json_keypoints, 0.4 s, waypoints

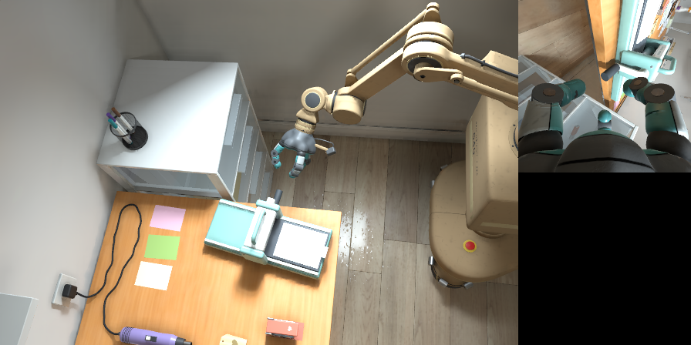R 702 88 70, 29 77 -57, 54 35 76, 57, tips 0 -39 120, 34 19 119, -34 19 119. Camera 491 649 1419, 20 -36 -91, -98 -15 -16
{"arm": {"points": [667.0, -4.5, 138.3, 681.0, 74.1, 40.8, 723.1, 101.5, 99.6], "thumb": [0.0, -39.5, 119.7], "index": [33.6, 19.4, 119.3], "middle": [-33.6, 19.4, 119.3]}}

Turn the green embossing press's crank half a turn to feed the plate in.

{"arm": {"points": [680.7, -6.0, 125.5, 699.0, 70.2, 26.4, 739.3, 99.7, 88.4], "thumb": [0.0, -40.0, 120.1], "index": [35.4, 20.0, 119.1], "middle": [-35.4, 20.0, 119.1]}}
